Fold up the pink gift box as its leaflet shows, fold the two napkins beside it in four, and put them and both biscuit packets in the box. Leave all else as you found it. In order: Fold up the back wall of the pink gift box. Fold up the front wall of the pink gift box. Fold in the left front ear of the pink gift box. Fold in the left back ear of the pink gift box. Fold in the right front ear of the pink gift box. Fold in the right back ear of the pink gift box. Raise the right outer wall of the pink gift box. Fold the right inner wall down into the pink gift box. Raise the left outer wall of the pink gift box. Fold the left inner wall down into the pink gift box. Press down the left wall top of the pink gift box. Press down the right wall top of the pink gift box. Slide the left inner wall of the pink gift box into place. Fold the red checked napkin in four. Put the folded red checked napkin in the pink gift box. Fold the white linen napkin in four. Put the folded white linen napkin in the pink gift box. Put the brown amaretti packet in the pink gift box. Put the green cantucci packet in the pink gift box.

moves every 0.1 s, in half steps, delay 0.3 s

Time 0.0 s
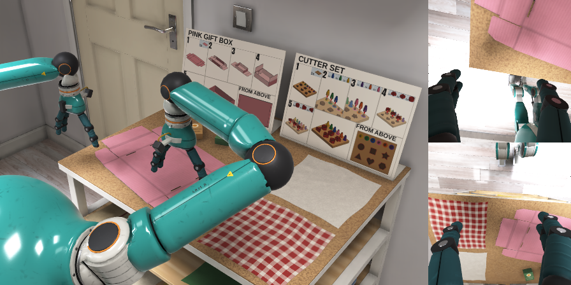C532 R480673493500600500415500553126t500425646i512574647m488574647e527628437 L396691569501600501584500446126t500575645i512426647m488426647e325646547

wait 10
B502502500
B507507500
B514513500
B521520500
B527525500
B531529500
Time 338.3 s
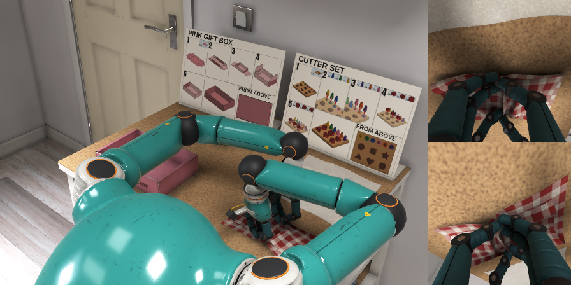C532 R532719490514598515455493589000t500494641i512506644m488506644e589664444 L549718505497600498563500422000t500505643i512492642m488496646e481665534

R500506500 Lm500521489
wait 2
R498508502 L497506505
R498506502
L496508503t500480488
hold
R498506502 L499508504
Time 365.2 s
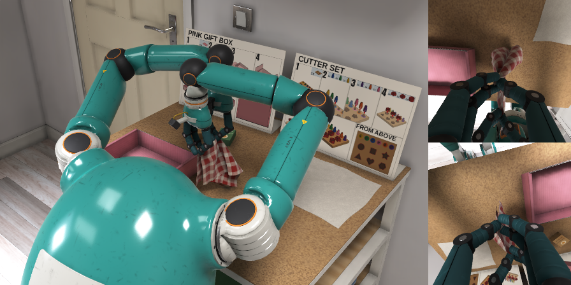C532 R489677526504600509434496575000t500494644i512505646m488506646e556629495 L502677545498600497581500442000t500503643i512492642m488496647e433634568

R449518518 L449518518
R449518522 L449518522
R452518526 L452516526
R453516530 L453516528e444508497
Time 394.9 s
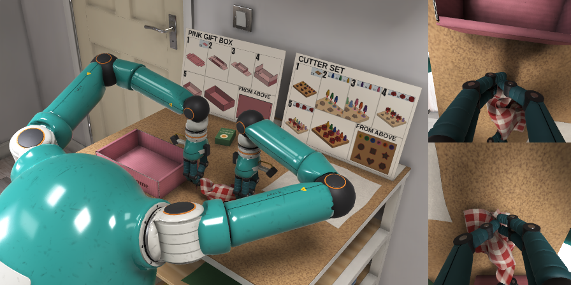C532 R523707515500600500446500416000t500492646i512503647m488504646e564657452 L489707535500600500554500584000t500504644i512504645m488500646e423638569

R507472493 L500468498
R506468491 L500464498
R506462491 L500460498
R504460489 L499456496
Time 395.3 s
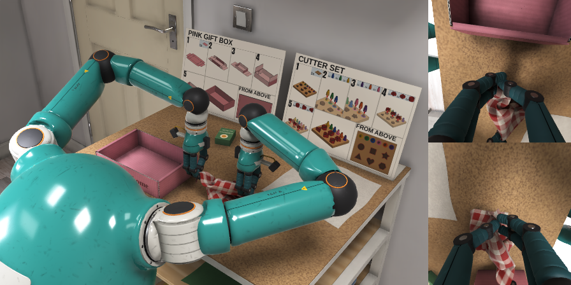C532 R525702513500600500446500416000t500492646i512503647m488504646e564655450 L489701535500600500554500584000t500504644i512504645m488500646e422635569

R504458487502500498500e499474486 L499452494
R503454483505500495500 L498448490504500497500
R500450482507500496500 L496446489507500495500
R500450478505500497500 L493444485507500496500
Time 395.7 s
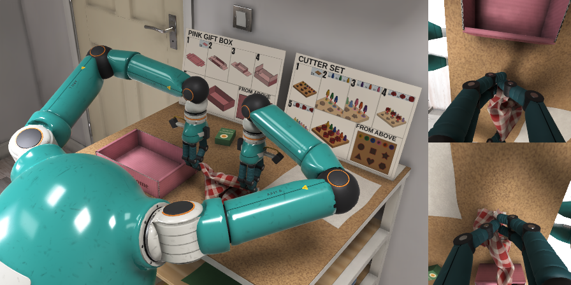C532 R526694511500600500446500416000t500492646i512503647m488504646e564651448 L488693534500600500554500584000t500504644i512504645m488500646e421631567

R497450474505500495500 L493444483507500496500
R495450475507500495500 L492444481507500495500e490462480
R491450473507500496500e495472476 L490444480507500495500
R489452474505500497500 L487448478507500496500
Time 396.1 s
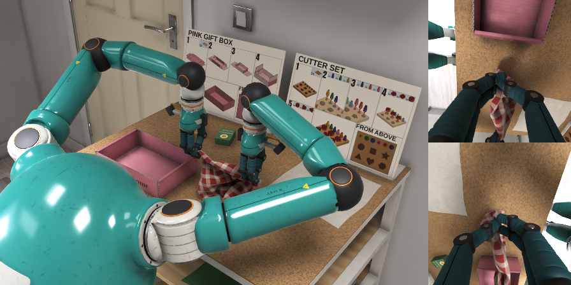C532 R526683507503600505447506416000t500492646i512503647m488504646e564646444 L487681532503600504554495584000t500504644i512504645m488500646e420624565

R487456476507500495500 L487450478507500496500
R487462476507500495500 L485458476505500497500
R487464474505500497500 L485460476507500496500
R487468474505500497500 L485466476507500496500
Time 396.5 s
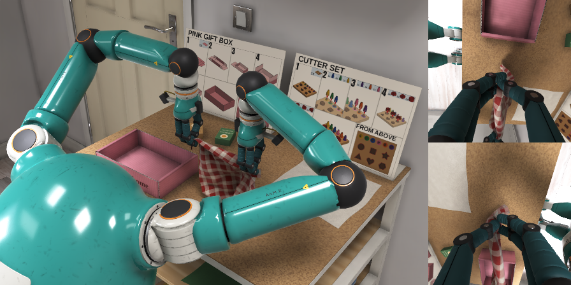C532 R525672501507599510447512416000t500492646i512503647m488504646e563640439 L485668527506599510553488584000t500504644i512504645m488500646e418616561

R487470476505500497500 L485470475505500497500
R485474478504500497500 L485472476505500497500
R486476480504500497500 L485476478505502497500
R488480482504500497500e495484487 L486480480504500497500
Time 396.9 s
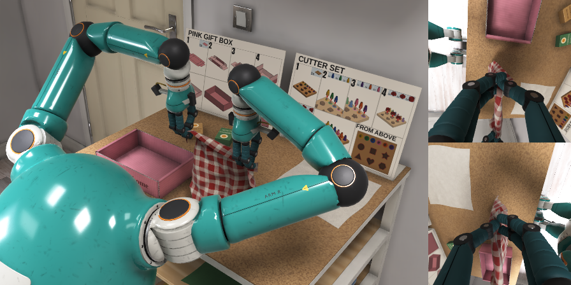C532 R522665496510598516447519417000t500492646i512503647m488504646e562636435 L482660522509598515553482583000t500504644i512504645m488500646e416610557

R490482482e494480481 L488482482504500497500e499494494
R491484484502500500500e494482481 L488482482e504498497
R491486485504500499500e495486485 L491486484502500498500e505500497
R494492491e496492491 L494492491e504500497
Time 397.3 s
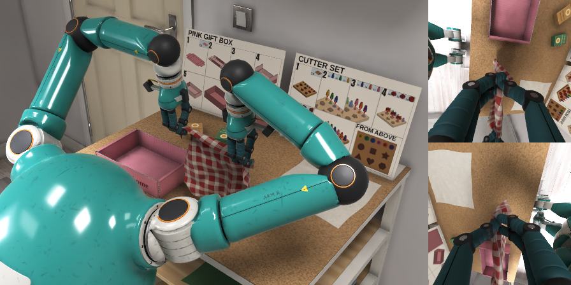C532 R519659491512597519448523418000t500492646i512503647m488504646e561633433 L479655517512597519553478582000t500504644i512504645m488500646e415606554

hold
hold
hold
hold
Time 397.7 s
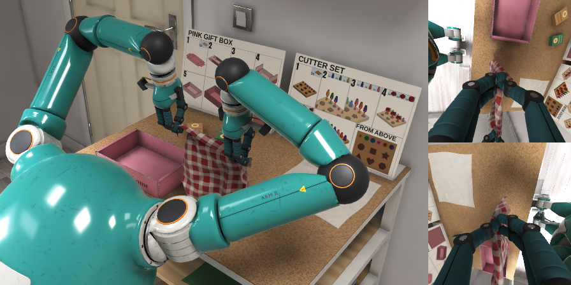C532 R517656488513597521448525418000t500492646i512503647m488504646e560630430 L477651514514597521552475582000t500504644i512504645m488500646e415606553

hold
hold
hold
hold
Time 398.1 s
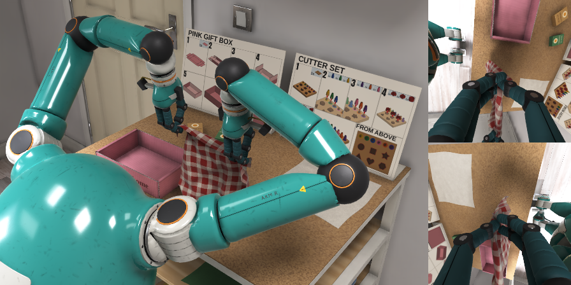C532 R517657488513597521448524418000t500492646i512503647m488504646e560630430 L477651514513597520552476582000t500504644i512504645m488500646e415606554

hold
hold
hold
hold
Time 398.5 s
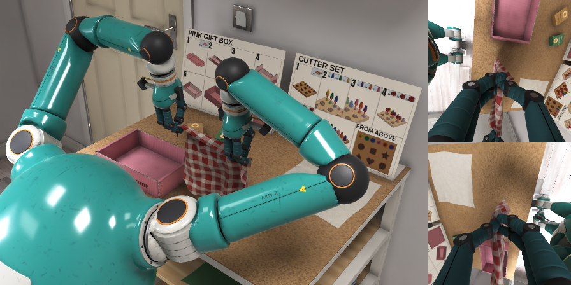C532 R517657488513597521448524418000t500492646i512503647m488504646e560630430 L477651514513597520552476582000t500504644i512504645m488500646e415606554

hold
hold
hold
hold
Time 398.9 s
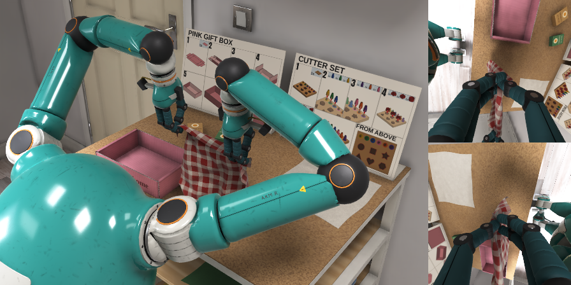C532 R517657488513597521448524418000t500492646i512503647m488504646e560630430 L477651514513597520552476582000t500504644i512504645m488500646e415606554

hold
hold
hold
hold
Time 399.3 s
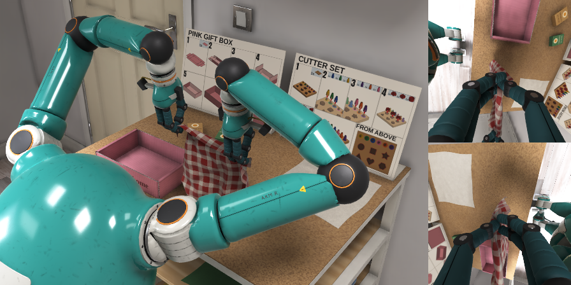C532 R517657488513597521448524418000t500492646i512503647m488504646e560630430 L477651514513597520552476582000t500504644i512504645m488500646e415606554

hold
hold
hold
hold
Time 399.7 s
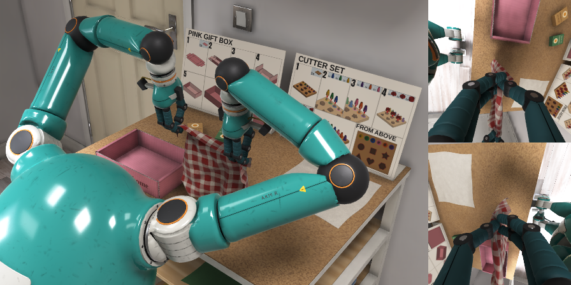C532 R517657488513597521448524418000t500492646i512503647m488504646e560630430 L477651514513597520552476582000t500504644i512504645m488500646e415606554

hold
hold
hold
hold
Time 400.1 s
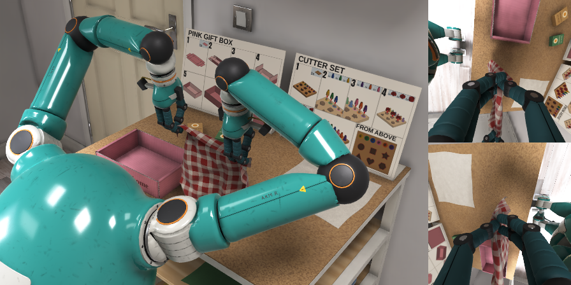C532 R517657488513597521448524418000t500492646i512503647m488504646e560630430 L477651514513597520552476582000t500504644i512504645m488500646e415606554

hold
hold
hold
hold
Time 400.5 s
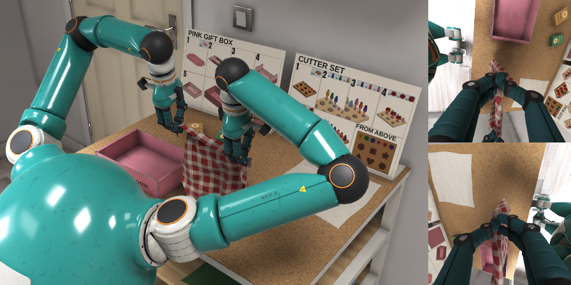C532 R517657488513597521448524418000t500492646i512503647m488504646e560630430 L477651514513597520552476582000t500504644i512504645m488500646e415606554

hold
hold
hold
hold
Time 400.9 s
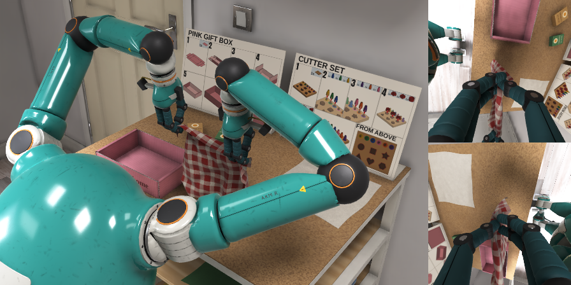C532 R517657488513597521448524418000t500492646i512503647m488504646e560630430 L477651514513597520552476582000t500504644i512504645m488500646e415606554

hold
hold
hold
hold
